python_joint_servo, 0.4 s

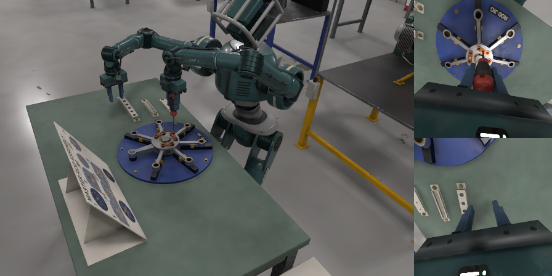R joints 104 78 -97 101 -86 96 -59, 413 -430 142, 0 0 -100, 99 -15 0, 42. L joints 125 -5 -104 83 127 -80 73, 371 -107 222, 1 0 -100, 14 99 1, 33. Torso joints 403. Base. Camera 1212 734 955, -63 -49 -60, -64 77 4
right.servo_j([1.821, 1.364, -1.695, 1.764, -1.494, 1.677, -1.022])
right.gripper.move(0.042)
left.servo_j([2.188, -0.089, -1.816, 1.455, 2.213, -1.393, 1.271])
left.gripper.move(0.033)
torso.move(0.403)
base.move(0.000, 0.000, 0.000)

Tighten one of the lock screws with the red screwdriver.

right.servo_j([1.820, 1.363, -1.695, 1.762, -1.495, 1.676, -1.022])
left.servo_j([2.068, -0.062, -1.695, 1.470, 2.075, -1.478, 0.421])
left.gripper.move(0.000)
